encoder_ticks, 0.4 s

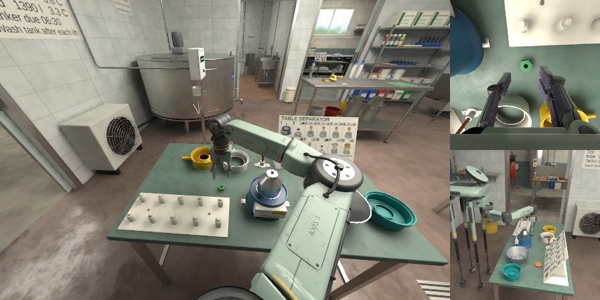R joints 45 100 -86 99 -79 93 -122, 734 51 100, -1 0 -100, 5 100 0, 54. Torso joints 608. Base. Camera 244 5 588, 81 5 -58, 6 -100 0
2556,3187,1069,3180,1146,3101,661,54,608,0,0,2048

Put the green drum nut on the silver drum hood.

2559,3165,1047,3193,1121,3076,664,54,608,0,0,2048
